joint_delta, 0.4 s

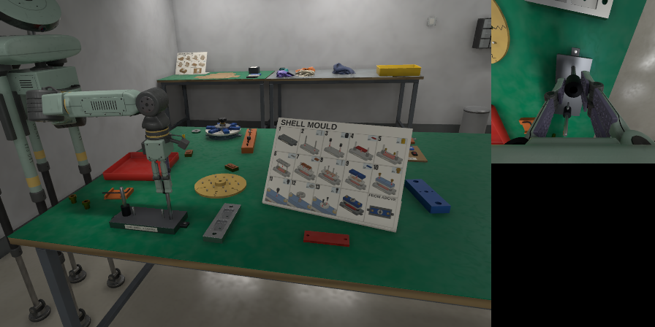R joints 61 106 -96 66 -73 91 -4, 785 -296 141, 0 0 -100, 13 -99 0, 26. Torso joints 606. Base. Camera 1240 -1074 552, -24 89 -38, 97 24 -5

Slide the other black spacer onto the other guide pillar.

R505475485518483471509474
